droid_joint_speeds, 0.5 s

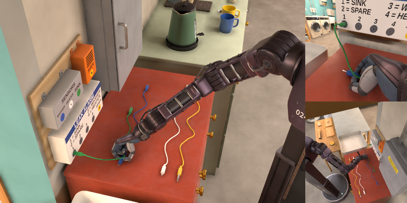R joints -17 44 4 80 20 -23 81, 398 -474 -1, 47 27 -84, 50 -87 0, 3, tips 15 26 89, 16 47 91, 6 37 60, -8 34 53, -18 33 48. Torso joints 888. Base. Camera 840 211 991, -49 -57 -66, -76 65 0

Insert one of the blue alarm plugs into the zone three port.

[-0.20, 0.00, 0.26, 0.40, 0.09, -0.33, 0.18, 1.00, -0.001, -0.008, 0.009, -0.002, 0.008, 0.009, 0.000, 0.000, -0.008, 0.000, 0.000, -0.006, -0.001, 0.001, -0.006, 0.000, 0.000, 0.000, 0.000]
